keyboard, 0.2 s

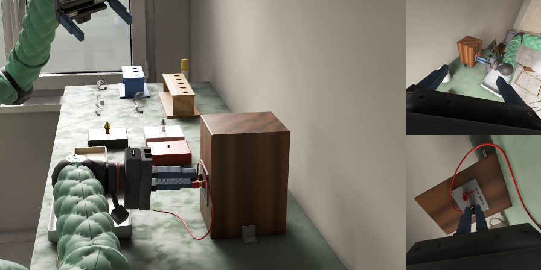R -23 447 1112, 99 5 16, -9 97 23, 11. L -211 202 1374, 61 46 -64, -78 21 -59, 110. Base. Camera 537, 0 31 95, 100 0 0

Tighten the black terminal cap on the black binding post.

R> r1 z13
